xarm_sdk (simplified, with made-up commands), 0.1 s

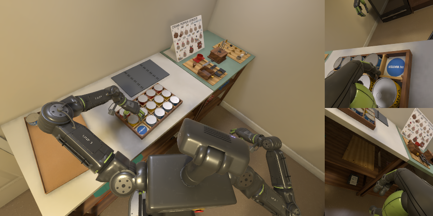R 276 -399 34, 7 5 -100, 92 38 8, 28, tips 15 25 124, 24 68 125, 6 69 125, -10 40 66, -22 39 59. L 418 212 54, 0 0 -100, 10 100 0, 84, tips 15 2 124, 24 -95 125, 6 -99 125, -10 -40 64, -22 -39 59. Base. Camera -90 165 851, 59 -14 -80, -7 -99 12
right.set_servo_cartesian([275.8, -398.7, 34.4, 175.1, -1.1, 112.3])
right.set_gripper_position(251)
right.move_thumb(15.3, 25.2, 124.2)
right.move_index(23.7, 68.3, 125.4)
right.move_middle(5.9, 68.7, 124.8)
right.move_ring(-9.7, 40.4, 65.8)
right.move_little(-21.7, 39.2, 59.5)
left.set_servo_cartesian([418.4, 212.3, 54.4, 179.8, 0.1, 174.3])
left.set_gripper_position(744)
left.move_thumb(15.2, 1.9, 124.4)
left.move_index(24.1, -95.2, 125.4)
left.move_middle(6.1, -99.1, 125.3)
left.move_ring(-9.9, -40.1, 63.6)
left.move_little(-21.8, -38.9, 58.7)
base.move(0.0, 0.0, 0.0)

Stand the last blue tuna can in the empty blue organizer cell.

right.set_servo_cartesian([275.8, -399.3, 34.1, 175.1, -1.0, 112.3])
right.set_gripper_position(252)
right.move_thumb(15.0, 24.9, 123.9)
right.move_index(23.8, 68.7, 125.1)
right.move_middle(5.9, 68.8, 124.8)
right.move_ring(-9.8, 40.1, 65.4)
right.move_little(-21.6, 39.3, 59.5)
left.set_servo_cartesian([418.7, 234.3, 74.9, 179.8, 0.1, 178.8])
left.set_gripper_position(731)
left.move_thumb(15.3, 1.8, 124.4)
left.move_index(24.1, -94.9, 125.4)
left.move_middle(6.1, -96.9, 125.2)
left.move_ring(-10.0, -40.1, 65.0)
left.move_little(-21.7, -39.3, 58.5)
